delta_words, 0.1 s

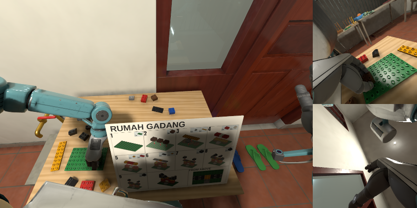R 288 155 177, -6 -38 92, -61 -72 -34, 96, tips 15 -12 123, 21 106 124, 4 106 125. L -258 556 150, -24 97 0, -2 -1 100, 28, tips 15 -25 124, 21 -68 125, 5 -68 125. Base. Head 10 52. Camera 584, 0 78 62, 100 0 0

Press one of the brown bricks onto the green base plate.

R right 0i500500500m500500500 L up 1 near 1 open 2t500501500i500498500m500497500 B500500500
